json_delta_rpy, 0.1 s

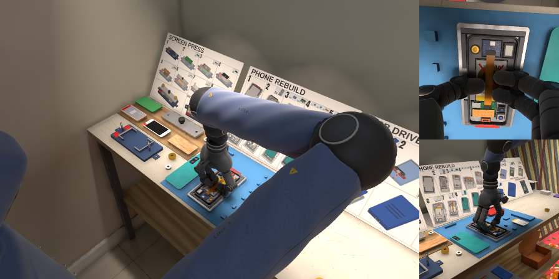R 654 44 21, 0 0 -100, -5 100 0, 11, tips 0 -17 157, 15 16 159, -15 16 159. Camera 146 -472 860, 51 55 -66, 72 -69 -1

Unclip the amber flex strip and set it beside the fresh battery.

{"arm": {"grip": 0.09, "thumb": {"thumb_x": 0.0, "thumb_y": 2.1, "thumb_z": 0.1}, "index": {"index_x": 0.0, "index_y": -1.7, "index_z": 0.4}, "middle": {"middle_x": 0.0, "middle_y": -1.4, "middle_z": 0.9}}}
